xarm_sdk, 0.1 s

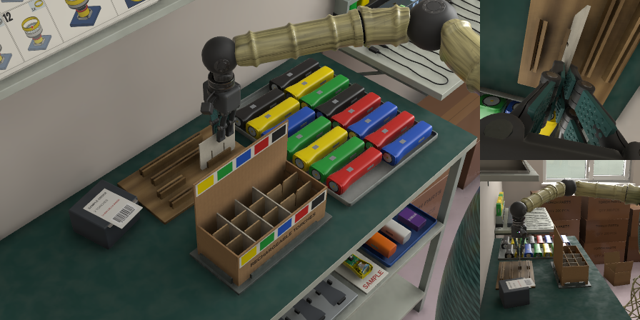R 877 14 893, 0 0 -100, 100 5 0, 2. Base. Camera -190 893 2108, 54 -48 -69, -66 -75 -1
arm.set_servo_cartesian([876.8, 13.5, 893.3, -179.8, -0.1, 93.0])
arm.set_gripper_position(16)
base.move(0.0, 0.0, 0.0)

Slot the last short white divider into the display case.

arm.set_servo_cartesian([876.9, 13.4, 897.1, -179.8, -0.1, 93.0])
arm.set_gripper_position(0)
